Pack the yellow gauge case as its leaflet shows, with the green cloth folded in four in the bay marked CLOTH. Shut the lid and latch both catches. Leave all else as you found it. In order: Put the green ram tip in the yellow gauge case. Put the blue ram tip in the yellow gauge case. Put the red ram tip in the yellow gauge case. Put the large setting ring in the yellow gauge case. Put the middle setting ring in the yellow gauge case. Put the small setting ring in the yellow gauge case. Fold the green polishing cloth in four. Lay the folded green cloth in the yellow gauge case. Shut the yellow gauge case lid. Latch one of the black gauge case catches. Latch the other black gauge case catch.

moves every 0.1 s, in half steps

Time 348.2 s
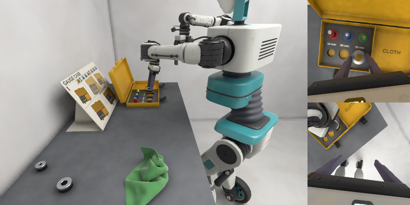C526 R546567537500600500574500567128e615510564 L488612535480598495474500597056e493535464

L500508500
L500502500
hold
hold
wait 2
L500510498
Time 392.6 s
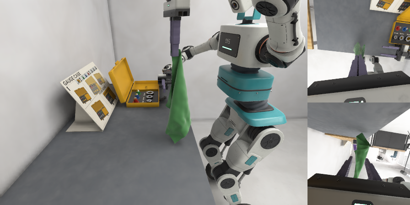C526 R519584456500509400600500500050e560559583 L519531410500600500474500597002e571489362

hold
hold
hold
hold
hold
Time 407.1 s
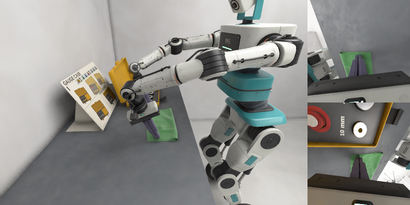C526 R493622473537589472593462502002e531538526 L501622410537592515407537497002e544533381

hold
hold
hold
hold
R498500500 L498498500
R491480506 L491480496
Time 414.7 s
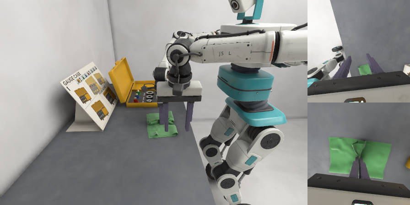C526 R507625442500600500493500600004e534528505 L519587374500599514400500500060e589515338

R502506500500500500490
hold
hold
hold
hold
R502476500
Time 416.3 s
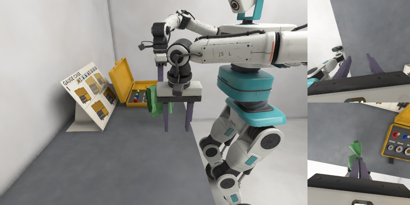C526 R506577450499600500494500600004e537501516 L519587373500599514400500500060e589515338

R481480619508508500500
R482498629508508500500
R483502633508508500500e511486596
R481502633508510500500e517488593
R480502631508510500500e520494588
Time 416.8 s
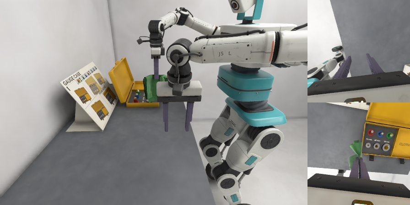C526 R500576486499600506503494600004e539497543 L519587374500599514400500500060e589515338

R480504631508508500500e525500585
R480502631508508500500e528504580
R480502631508508500500e531506575
R480502631506508501500e532508571
R480502631506510501500e533510564
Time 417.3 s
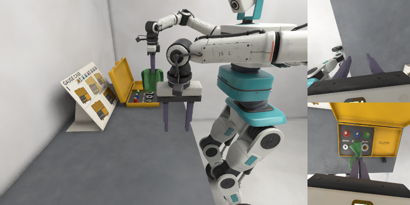C526 R495576523499599512511488599004e547498565 L519587374500599514400500500060e589515338

R480502631509510502500e533512558
R482502631509508502500e532514552
R482500631508508500500
R480502631508508500500e527532545
R480504631509508502500
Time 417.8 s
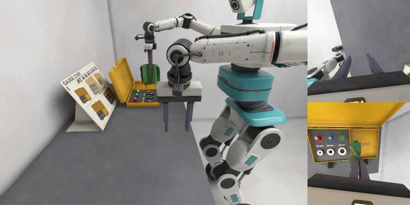C526 R489577559499598518518482597004e555504580 L519587374500599514400500500060e589515338

R480502631509510502500
R480500631509510502500
R480502631507508503500
R478502632507508503500
R480504631509508502500
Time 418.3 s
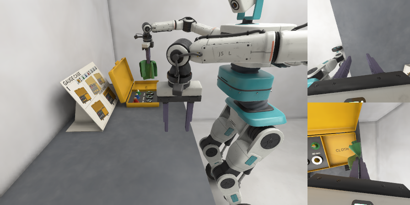C526 R484578596500597523527477594004e559510586 L519587374500599514400500500060e589515338

R480510621511508502500
R482530584514498499500
R484550540518488498500
R488558501520484496500
R490554475517484494500
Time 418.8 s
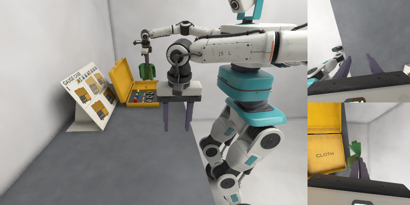C526 R481587611501594535522466591004e555516584 L519587374500599514400500500060e589515338

R494540456515484495500e488518494
R496528444513486495500e490518494
R497522439513486495500e480508484
R496524437513488493500
R496528437511490493500
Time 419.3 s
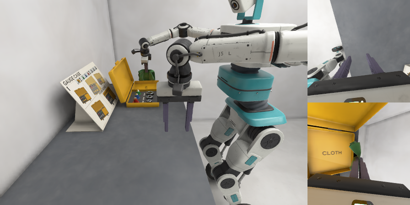C526 R479597594500587549506451587004e550519580 L519587374500599514400500500060e589515338

R497532439507494496500
R497536441503496497500
R496538444502496498500
R496540444502496498500
R498540445502496498500
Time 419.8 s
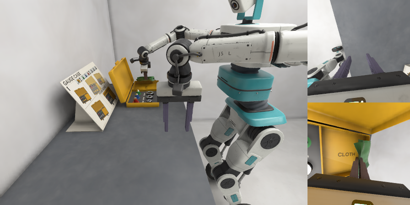C526 R478607578500585552501448585004e543522572 L519587374500599514400500500060e589515338

R498540447502496500500
R497540451
R499538457
R500536461
R500534465
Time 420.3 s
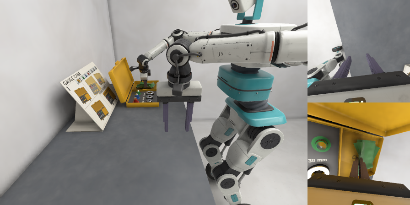C526 R478617567500585553500447585004e538528564 L519587374500599514400500500060e589515338

R499528469
R500520480
R499512488
R501506496
hold
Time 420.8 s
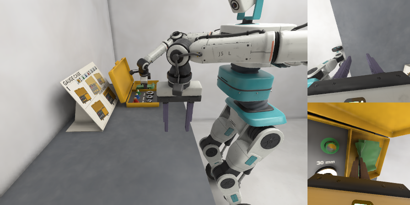C526 R478622562500585553500447585004e537531560 L519587374500599514400500500060e589515338

hold
R500500500500500498512
hold
hold
hold
R499498496
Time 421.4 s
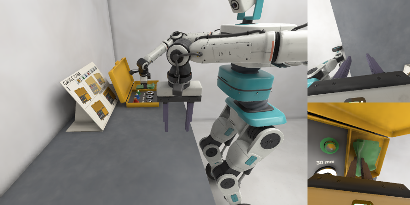C526 R478622562500585553500447585015e536531560 L519587374500599514400500500060e589515338

R498480484
R499456478498500500540
R501440487490500502540
R503432505482502502540
R505432521473504500540
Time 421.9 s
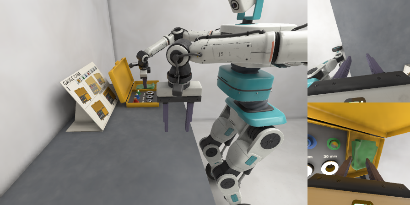C526 R478609560499589546501454589056e539524565 L519587374500599514400500500060e589515338

R503434532469506501540
R504438536469506501540
R505446532474504502540
R503462522482502502525
R501478512490502500500
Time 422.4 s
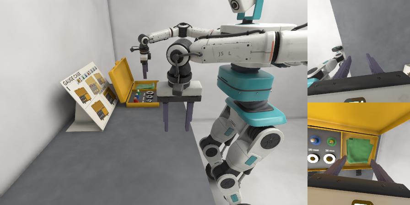C526 R479595567499597524504476597096e549518579 L519587374500599514400500500060e589515338

R499490506496502499500
hold
hold
hold
hold
R477478487496498511500e502488500
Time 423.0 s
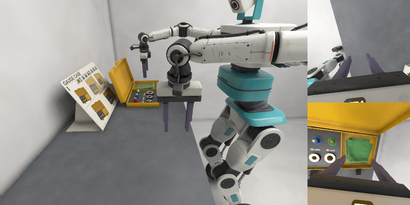C526 R479592568499598520505480598103e550518579 L519587374500599514400500500060e589515338

R453456472493496524500e507480503
R440440462492494530500e509476502
R434436460491494535500
R429432458491494535500
R430432460491494535500
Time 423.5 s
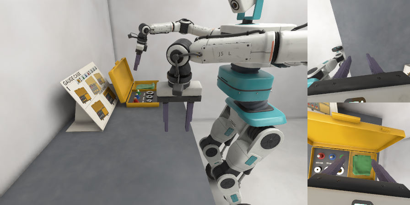C526 R461575557469594512505489599103e551513579 L519587374500599514400500500060e589515338

R429430458490494537500
R429430458490494537500
R432432460490494537500
R432442462491492535500
R436470471494494526500
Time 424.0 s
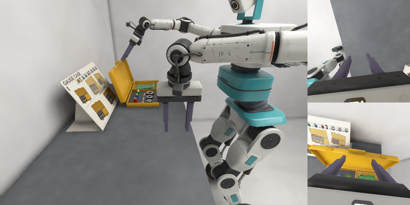C526 R442558546440580501500499600103e551511579 L519587374500599514400500500060e589515338

R440502481495498515500
R451524491
R464532496501500504500
R477526499
R488516501
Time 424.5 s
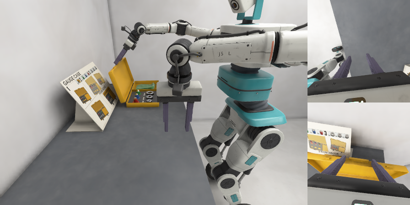C526 R432564544436577500500500600103e545515572 L519587374500599514400500500060e589515338

R494506501
hold
hold
R502500500500498500493
hold
R500500500
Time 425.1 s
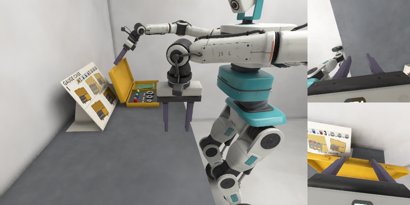C526 R432564545436577500499500600101e545515572 L519587374500599514400500500060e589515338

R500500500500500500493
R500500500500502500493
R500500500500502500493
R500500498500500500493
R500500500500500500493
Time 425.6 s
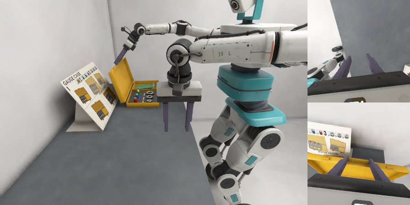C526 R432564544436577500500500600083e545515572 L519587374500599514400500500060e589515338

R500500500500500500493
R500500500500500500493
hold
hold
R531492499500500500504
R563486498
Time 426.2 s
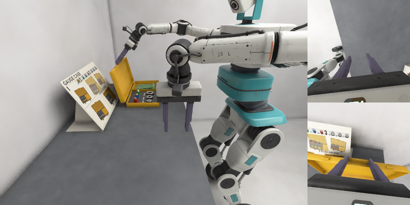C526 R436563545435576500501500600080e547515574 L519587374500599514400500500060e589515338

R586486499500498498500e554484558
R594494499e558490557
R598504499e559500554
R598514499e558510550
R596526499e557514545
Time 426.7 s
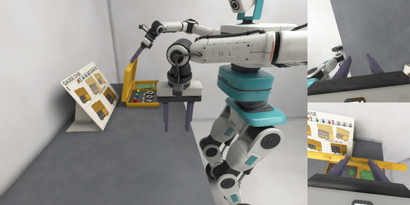C526 R462562545434575501500500600080e563514590 L519587374500599514400500500060e589515338

R592536500
R590548500
R586556499
R580564501
R574568500
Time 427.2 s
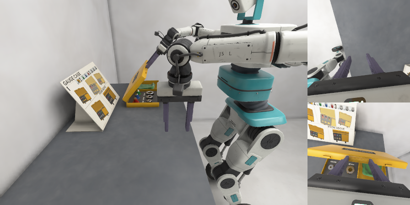C526 R486574545435576500500500600079e578521600 L519587374500599514400500500060e589515338

R570574501
R564578500
R555582500
R548582502
R537576502
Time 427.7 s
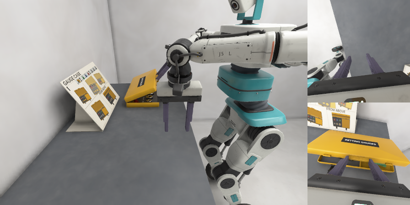C526 R502595545435576500500500600080e588529604 L519587374500599514400500500060e589515338

R529566500
R520556500
R516550500
R513542501
R510536500
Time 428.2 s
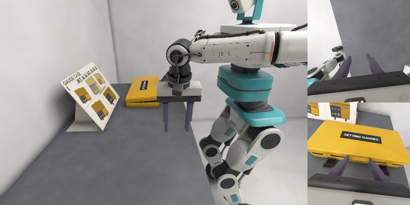C526 R506608545435576500500500600080e588532604 L519587374500599514400500500060e589515338

R506524501
R506514501
R504506501
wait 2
R504500501500500498516
hold
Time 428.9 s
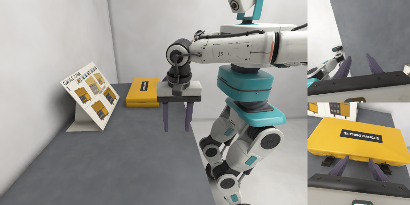C526 R507612545435576500500500600080e587533604 L519587374500599514400500500060e589515338

hold
hold
hold
hold
R498498500500500498500
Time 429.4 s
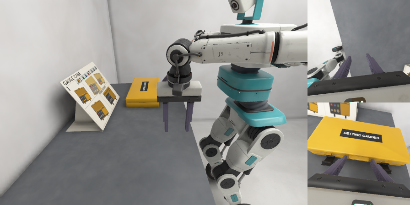C526 R507612545436577500500500600096e587533604 L519587374500599514400500500060e589515338

R502490502499500488500
R506484501501500477500
R510480500501500469500
R515478493500500465460
R521482473500500471460
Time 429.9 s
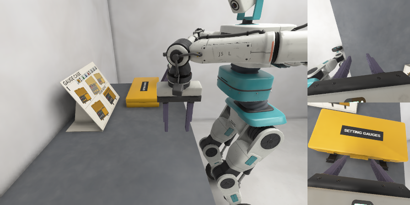C526 R510607543456590500500500600096e583529603 L519587374500599514400500500060e589515338

R528492451500500480460
R535506429499500488500e437486473
R540516411499500496460e421488460
R542520404500500500460
R541526409500500500460
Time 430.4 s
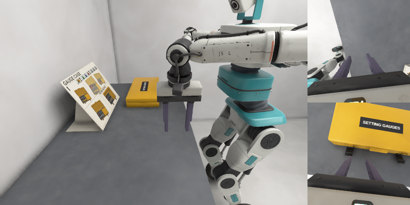C526 R521610522462593501500499600056e564526593 L519587374500599514400500500060e589515338

R529542426498500500460
R515554447498498500460
R496548474500498500467
R480534492
R471514500498500498500
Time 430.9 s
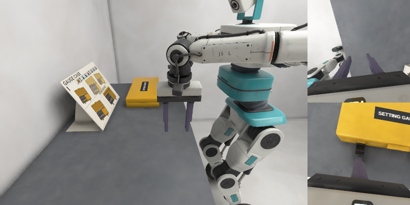C526 R521621512463593500500499600000e551533582 L519587374500599514400500500060e589515338

R469494501
R475478499
R478470501500500502500
R476472501e500476500
R476476501
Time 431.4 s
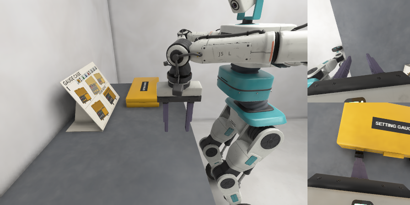C526 R515616512463593500500500600000e551529582 L519587374500599514400500500060e589515338

R478482501
R482488500
R485492499
R492496500
hold
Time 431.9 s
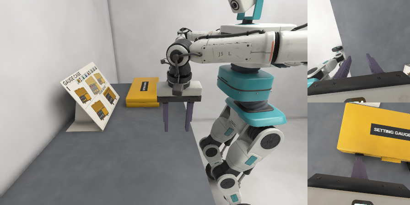C526 R511613512463593500500500600000e551527582 L519587374500599514400500500060e589515338

R500500500
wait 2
R525486503
R545474510
R541478544500500502500
R523490577499500504500
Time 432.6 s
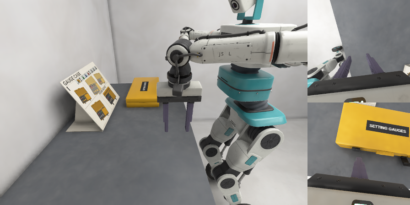C526 R518609519461592500500500600000e557526588 L519587373500599514400500500060e589515338

R507500597499500506500
R495504606501500506500
R495508608501500506500
R504508608499500506500
R518508607501500506500
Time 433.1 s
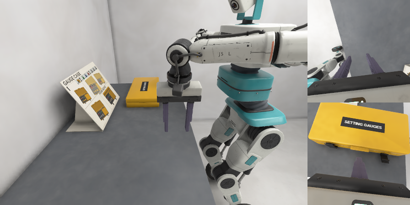C526 R519610548456590499499501600000e590531605 L519587374500599514400500500060e589515338

R526508605502502508500
R527508605502502508500e633524501
R525510601501500506500
R513526587501500506500
R501544569501500504500
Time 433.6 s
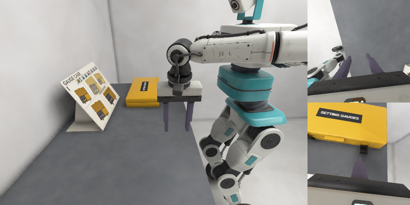C526 R524615574451587500500500600000e622535606 L519587374500599514400500500060e589515338

R488546538
R478538511
R471518500
R469498499
R475482499
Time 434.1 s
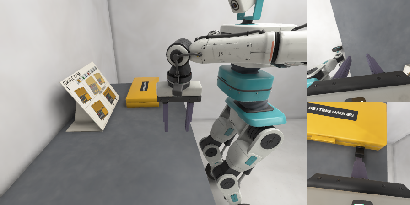C526 R518621577451587500500500600000e615534607 L519587374500599514400500500060e589515338

R480470500
R475470499
R473476500
R476482501
R480486500
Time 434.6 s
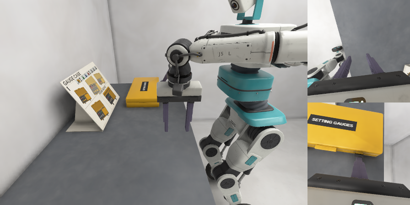C526 R512615577450587500500500600000e611534607 L519587374500599514400500500060e589515338

R487492499
R492496500
R496498501
hold
hold
R520480500
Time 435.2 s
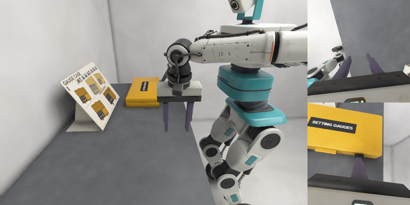C526 R510613577450587500500500600000e609533607 L519587374500599514400500500060e589515338

R538460498500500498540
R538446496500500490540
R529440492500500480540
R520436487499500469540
R513434483500500465540
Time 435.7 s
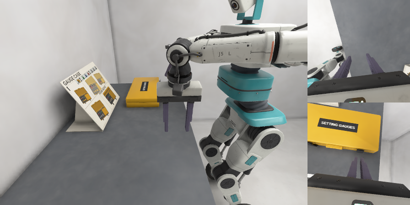C526 R519599576462593500500500600023e612533607 L519587374500599514400500500060e589515338

R509436484500500465537
R507444486499500469500
R506460488499500478500
R503476493501500485500
R502488498
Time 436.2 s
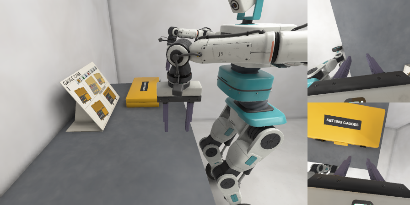C526 R521586572485599500500500600060e597529606 L519587374500599514400500500060e589515338

hold
hold
hold
hold
hold
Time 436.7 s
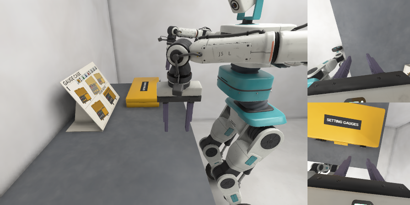C526 R521585572486599500500500600060e596529606 L519587374500599514400500500060e589515338

hold
hold
hold
